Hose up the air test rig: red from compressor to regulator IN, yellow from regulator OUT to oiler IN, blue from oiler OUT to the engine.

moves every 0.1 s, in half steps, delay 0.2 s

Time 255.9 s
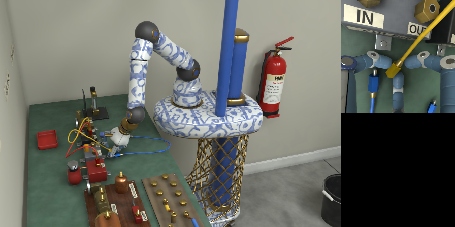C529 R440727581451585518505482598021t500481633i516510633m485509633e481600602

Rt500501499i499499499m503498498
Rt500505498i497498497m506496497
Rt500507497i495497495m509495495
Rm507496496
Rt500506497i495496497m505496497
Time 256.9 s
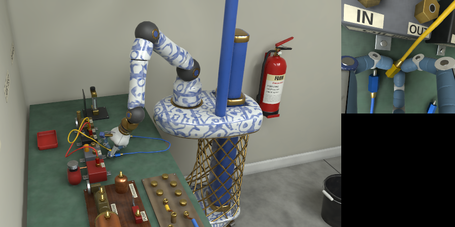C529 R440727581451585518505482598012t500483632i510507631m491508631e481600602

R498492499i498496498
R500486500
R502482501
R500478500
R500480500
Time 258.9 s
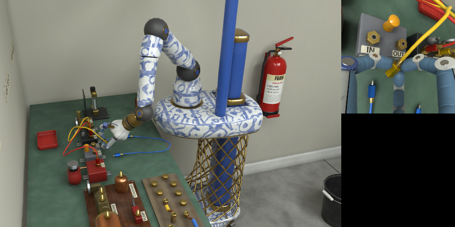C529 R435711575428567517505481598012t500483632i510507631m490507631e491597599

R488486482496490536500
R486486482492488535500
R484486481491488533500
R482486483491488533500
R480490482491488531500
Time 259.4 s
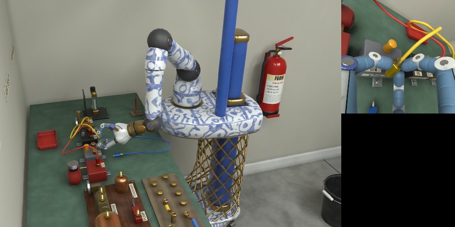C529 R431705569408539510504484599012t500483632i510507632m490507632e495604589

R482494483490490528500
R485500486492492521500
R488508490496496513500
R493508496498498506500
hold
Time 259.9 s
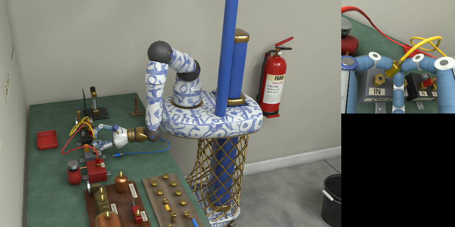C529 R427703564401515499498492600012t500483632i510507632m490507632e495614581

hold
hold
R499504502505500504500
R499508502507498506500
R500510500505498505500
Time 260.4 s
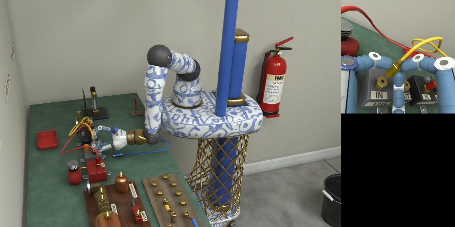C529 R426704564401512498497493600012t500483632i510507632m490507632e494616580

R500510500501500502500
R499510502
R499510502
R500508500
R500508500
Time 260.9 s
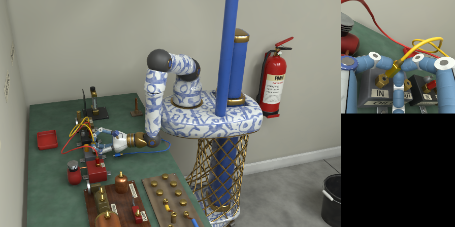C529 R426706564400509498497490599012t500483632i510507632m490507632e494620578

R500508500
R500508500
hold
hold
hold
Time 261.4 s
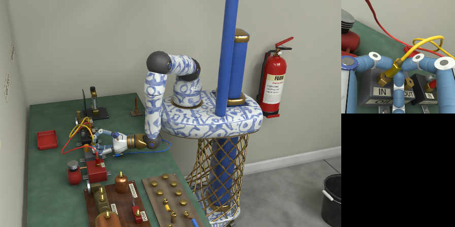C529 R426707564400509498497490599012t500483632i511507632m490507632e494622577

hold
R500506500501500498500t500512492i491491491m506489493
R502508501502500494500t500519485i482486481m515484483
R501510502500500492500t500523480i477484474m520482476
R501512502500500494500i479484477m519483478
R502514501500500494500i480484479m517483480
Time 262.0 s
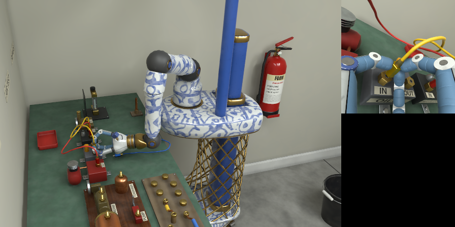C529 R426708564401512498497489599008t500484631i509506630m493506630e494621578

R504516501500500492500t501522483m516483480
R504518501503500490500
R502522501503500490500t500521485i478486477m520485476
R501524502502500492500
R501522502502500492500
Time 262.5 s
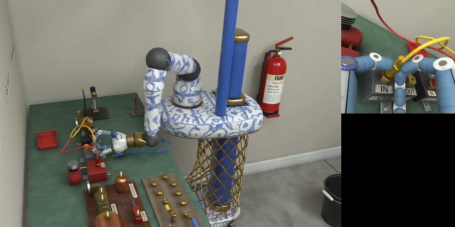C529 R426709564401516498496490599007t500484631i508507629m495507630e493619579

hold
hold
hold
R501512502
R502506501
R500502500
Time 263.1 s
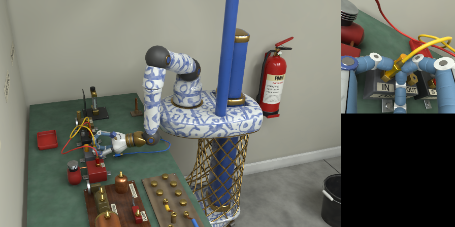C529 R426710564402521498496489599007t500484631i509507629m497507630e492618580

R500498500
R500496500
hold
hold
Rt500511493i488492490m511491489
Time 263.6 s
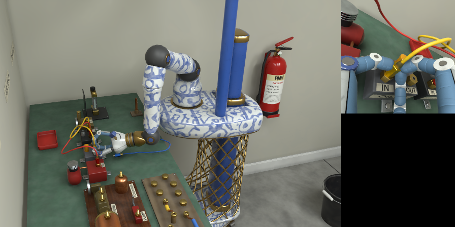C529 R426710564402522498496489599007t500484631i508507629m496507630e493617581

Rt500500499i499500500m501500500
Rt500499500i501500500m499500500
Rt500499500i502500500m499500500
Rt500499499i502500499m499500499
Rt500498499i503500499m498500499
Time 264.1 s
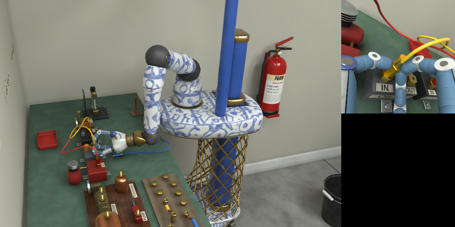C529 R426709564402521498496489599011t500482632i509508630m494509631e493617581

Rt500496500i506502501m490503501
Rt500496501i508502503m488503502
Rt500499501m487503502
Rt500502501m487502503
Ri501500501m488501504
R500502500498500499500m487501504
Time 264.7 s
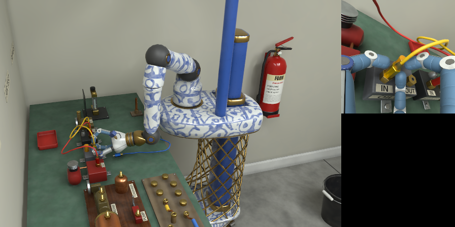C529 R426709564402521498496489599021t500478632i515510631m489511630e493616581

R499502502m487500504
R499500502m487500504
R500500500m487499504
R502498501m488498504
R506498502t500499500m489498504
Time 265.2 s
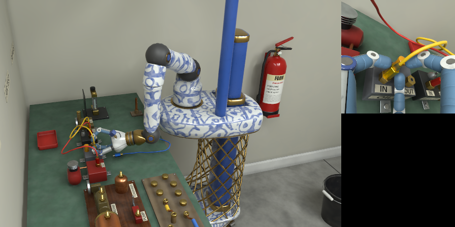C529 R426708564402522498496489599024t500480633i517510633m484512631e493615581

R510496501
R516492500t500496500i503502500m489501502
R523486500m491502500
R531476500t500495500i505503500m492502499
R539466501t500496500i504502500m503503498
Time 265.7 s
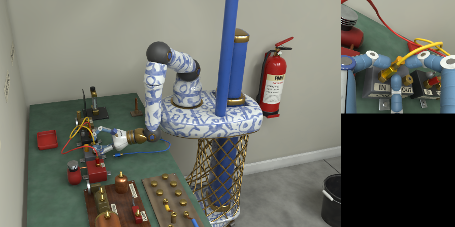C529 R428706564402522498496489599030t500479633i518510633m474510635e494614582

R533468501m507502498
R516482500
R504496501m505500499
hold
hold
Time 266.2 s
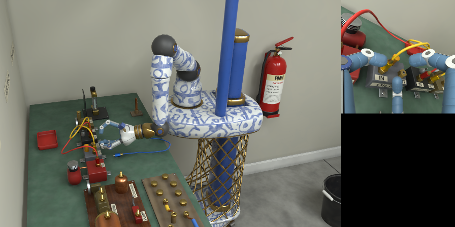C529 R435700564402522498496490599039t500473633i523513633m474514633e499608584

B496500500
B483498500
B467497500
B455495500
B452495500
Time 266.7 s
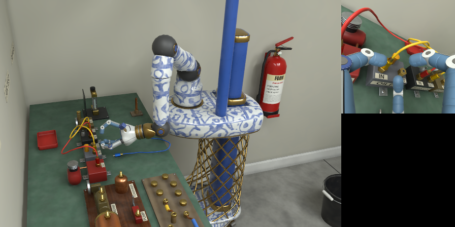C529 R437701564402522498496490599038t500473633i523513633m477514633e501608585

B458496500
B473498500
hold
hold
hold
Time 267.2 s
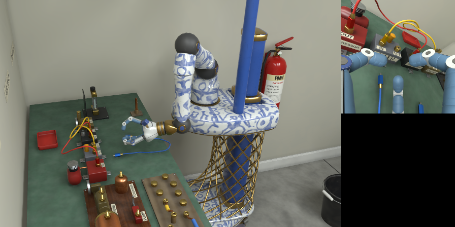C529 R458700571402521498496490599038t500473633i523513633m477514633e521608591

hold
hold
hold
R500500500505496497500
R499498502510494494500
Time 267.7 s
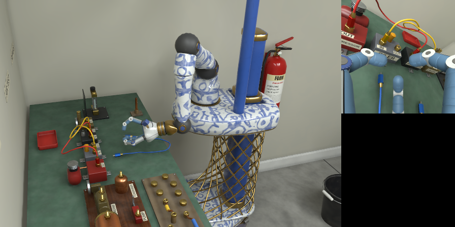C529 R458700571402521498496490599038t500473633i523513633m477514633e521608591

R499498502517488490500
R499498502523484486500
R499500502525480484500
R498500501527480485500
R497502503527478485500
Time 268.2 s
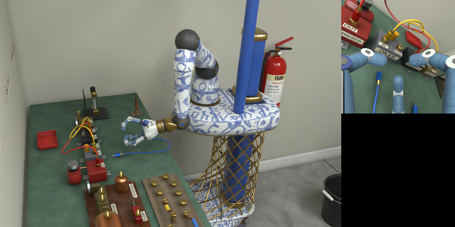C529 R458700571404528494487479597038t500473633i523513633m477514633e521604595

R497502503528478483500
R499504504527478485500
R498504501527476487500
R498504501527474487500
R497504503527474487500
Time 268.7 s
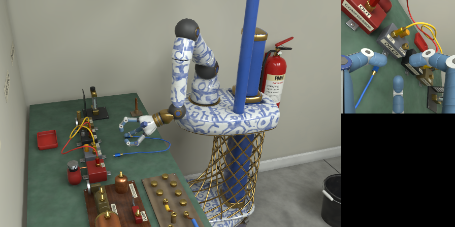C529 R457701572411544485465460585038t500473633i523513633m477514633e521596602

R497504503526474489500
R498506501526474489500
R498506501524474488500
R497506503524474490500
R497506503524472490500
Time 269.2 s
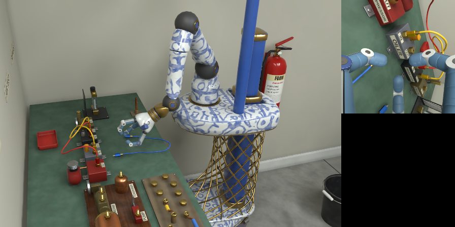C529 R457703572421557477443446562038t500473633i523513633m477514633e520591609

R498506501523470492500
R495506503523470492500
R497508503523470492500
R498506501523470492500
R496506501522470494500
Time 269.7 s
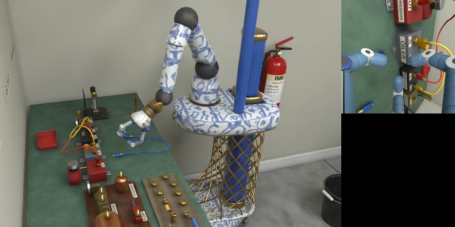C529 R456705572433569472426441533038t500473633i523513633m477514633e520588614

R496508501522468494500
R495508503521468493500
R497506503520468495500
R497508503520468495500
R496508501520468495500
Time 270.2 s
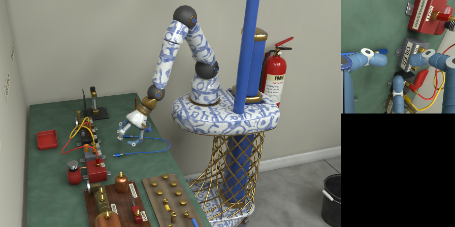C529 R456708572445578470418442499038t500473633i523513633m477514633e518587616

R496508501518468495500
R496508501518466495500
R498508501518466495500
R496506501518466497500
R496506501518466497500
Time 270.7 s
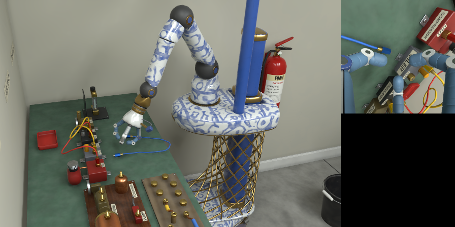C529 R455710573456585470421447469038t500473633i523513633m477514633e515588618

R496506501516466496500
R496508501516466496500
R495508503516466496500
R496508501516464496500
R496506501516464496500
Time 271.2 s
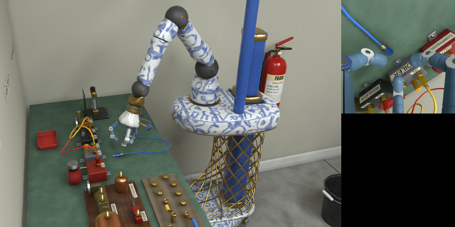C529 R454712573469591472436458436038t500473633i523513633m477514633e510589621

R496506501516466496500
R496506501516466496500
R496506501514466495500
R496508501514466495500
R496508501514464495500
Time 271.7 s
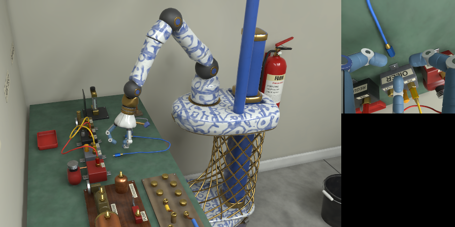C529 R454714574480595478459471414038t500473633i523513633m477514633e504592623

R496506501514464495500
R496506501514464495500
R496506501514466495500
R496506501514466495500
R496506499512464495500
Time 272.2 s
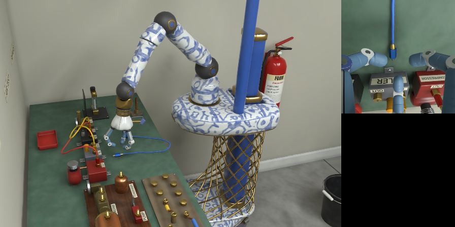C529 R453716574489598485488484402038t500473633i523513633m477514633e498596623

R496506499512464495500
R496506501512466495500
R498506499512468493500
R498506499510476494500
R498506499507484498500
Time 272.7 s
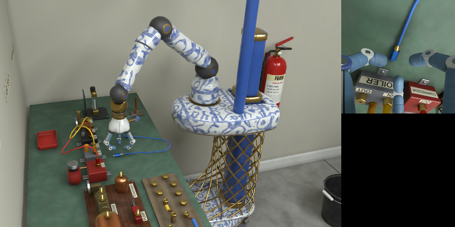C529 R452718574497600495519496402038t500473633i523513633m477514633e493601623

R498504499502492499500
hold
R499500502500500500500
hold
R500502500i499499500
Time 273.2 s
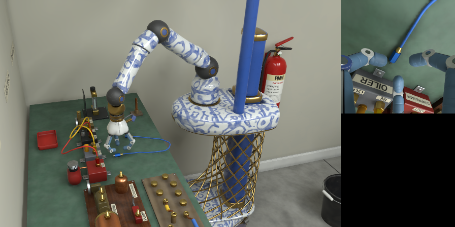C529 R451719574500600500532500405038t500473633i523513633m477514633e491604621

R501510498t500501500i499500500
R501520498500498500500t500502500i499499500m502499500
R501532498t500503499i496498498m504497498
R499540498500498500500t500501500i499500500m501499500
R499536498
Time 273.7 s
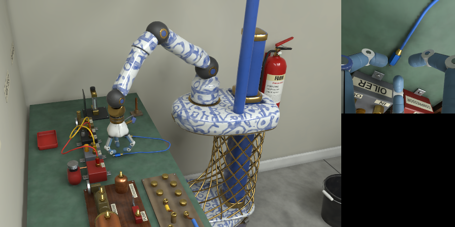C529 R451721574500600500532500405036t500474633i522513633m477513633e491605621

R501528498
R502518501i501500500
R500512500
R499506502
hold
